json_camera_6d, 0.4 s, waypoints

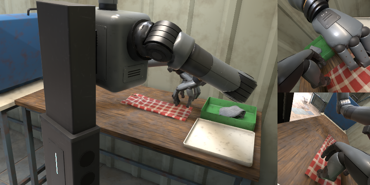R 219 57 1249, -5 93 37, -90 -20 38, 38, tips 17 20 123, 26 74 125, 6 74 125, -15 74 121. L 268 23 1346, -8 92 37, -91 -22 36, 37, tips 17 -20 124, 26 -74 125, 6 -74 125, -15 -74 121. Base. Camera 587, 6 -93 -37
{"right": {"position": [0.219, 0.057, 1.249], "rotation": [-0.429, 0.313, -0.847, -0.902, -0.199, 0.383], "gripper": 0.038, "thumb": [0.017, 0.020, 0.123], "index": [0.026, 0.074, 0.125], "middle": [0.006, 0.074, 0.125], "ring": [-0.015, 0.074, 0.121]}, "left": {"position": [0.268, 0.023, 1.346], "rotation": [-0.412, 0.313, -0.856, -0.908, -0.219, 0.357], "gripper": 0.037, "thumb": [0.017, -0.020, 0.124], "index": [0.026, -0.074, 0.125], "middle": [0.006, -0.074, 0.125], "ring": [-0.015, -0.074, 0.121]}, "base": [0.000, 0.000, 0.000]}

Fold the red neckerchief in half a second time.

{"right": {"position": [0.216, 0.116, 1.273], "rotation": [-0.436, 0.310, -0.845, -0.898, -0.202, 0.390], "gripper": 0.038, "thumb": [0.017, 0.020, 0.123], "index": [0.026, 0.074, 0.125], "middle": [0.006, 0.073, 0.124], "ring": [-0.015, 0.074, 0.121]}, "left": {"position": [0.261, 0.083, 1.368], "rotation": [-0.412, 0.314, -0.855, -0.908, -0.218, 0.358], "gripper": 0.038, "thumb": [0.017, -0.020, 0.124], "index": [0.026, -0.073, 0.125], "middle": [0.006, -0.074, 0.125], "ring": [-0.015, -0.074, 0.121]}, "base": [0.000, 0.000, 0.002]}
